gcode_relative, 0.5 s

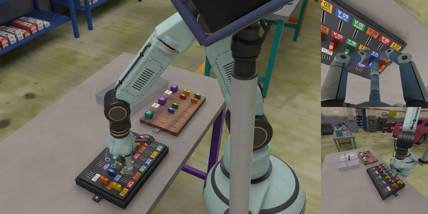R 300 211 97, -1 0 -100, 0 100 0, 18, tips 0 -17 145, 14 10 145, -14 10 145. Base. Camera -170 766 904, 40 -68 -62, -86 -51 0

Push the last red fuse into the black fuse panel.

G91 G1 X10.3 Y-116.6 Z1.0 A0.2 B-0.1 C0.0 S23.0
M100 (thumb) 0.0 -1.2 0.2
M100 (index) 1.0 -0.4 0.2
